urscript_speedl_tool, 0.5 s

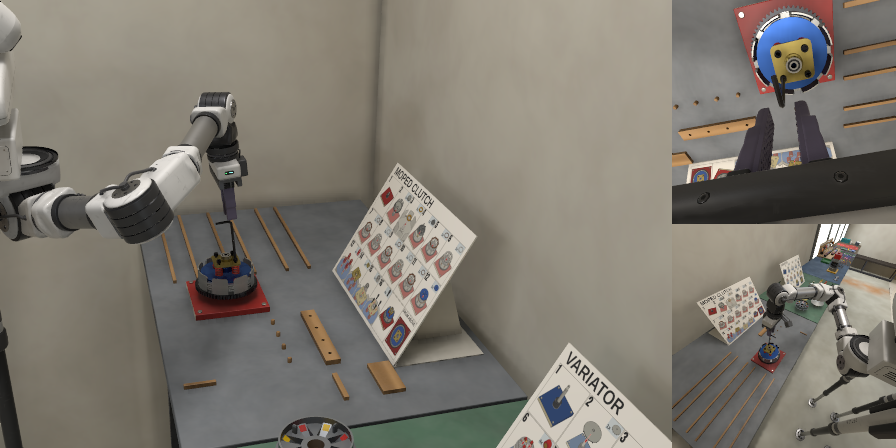R -205 685 1624, 9 100 3, -31 0 95, 22. Base. Camera 903, 1 40 92, 100 -3 0

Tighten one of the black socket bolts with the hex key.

speedl(in_tool([0.003, 0.000, 0.093, -0.02, 0.02, 0.00]), a=5)
rq_move(223)
set_base([0.000, 0.000, 0.000])
